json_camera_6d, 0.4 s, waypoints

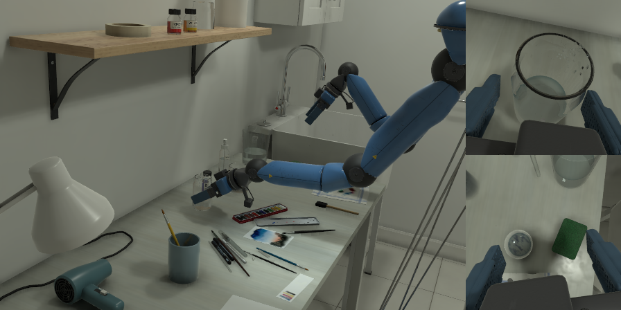R 297 -145 2002, -59 73 34, 17 -30 94, 94. L -96 130 1717, -77 37 52, 46 -25 85, 94. Camera 716, 6 -95 -31
{"right": {"position": [0.297, -0.145, 2.002], "rotation": [-0.789, -0.613, -0.049, 0.172, -0.297, 0.939], "gripper": 0.094}, "left": {"position": [-0.096, 0.130, 1.717], "rotation": [-0.446, -0.895, -0.025, 0.457, -0.252, 0.853], "gripper": 0.094}}

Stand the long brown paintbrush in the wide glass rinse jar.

{"right": {"position": [0.298, -0.145, 2.002], "rotation": [-0.789, -0.613, -0.049, 0.172, -0.297, 0.939], "gripper": 0.094}, "left": {"position": [-0.069, 0.122, 1.699], "rotation": [-0.446, -0.895, -0.025, 0.457, -0.252, 0.853], "gripper": 0.094}}
